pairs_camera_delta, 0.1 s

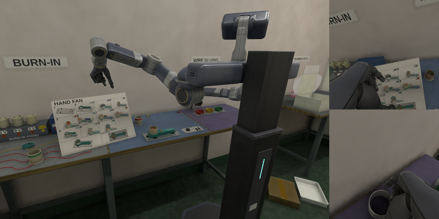R 272 -29 1630, -35 77 53, 59 -26 77, 51, tips 15 2 124, 15 92 126, 6 43 74, -10 40 66, -22 39 60. L -300 -131 913, 24 79 56, 74 22 -63, 37, tips 15 -11 124, 15 -82 126, 7 -44 74, -10 -40 66, -21 -39 60. Base. Camera 533, 1 -95 -32

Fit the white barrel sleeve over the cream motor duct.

R: position x=+0 y=+9 z=+2 grip=-6 thumb thumb_x=+0 thumb_y=+5 thumb_z=+0 index index_x=+0 index_y=-4 index_z=+0 middle middle_x=+0 middle_y=+0 middle_z=+0 ring ring_x=+0 ring_y=+0 ring_z=+0 little little_x=+0 little_y=+0 little_z=+0 | L: position x=+0 y=+0 z=+0 grip=+1 thumb thumb_x=+0 thumb_y=+0 thumb_z=+0 index index_x=+0 index_y=+0 index_z=+0 middle middle_x=+0 middle_y=+0 middle_z=+0 ring ring_x=+0 ring_y=+0 ring_z=+0 little little_x=+0 little_y=+0 little_z=+0 | base forward=+0 left=+0 turn_left=+0.0
